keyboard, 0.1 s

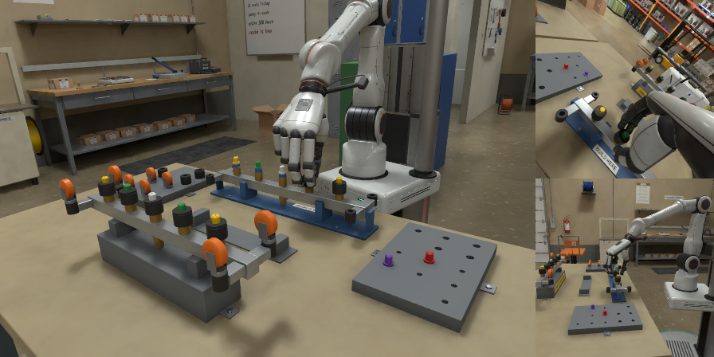R 86 297 846, 0 100 1, -44 1 -90, 35, tips 22 39 176, 34 95 178, 9 95 177, -14 57 93, -31 55 84. Base. Camera 402, -2 33 94, 100 5 0

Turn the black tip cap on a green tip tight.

> q4 x1
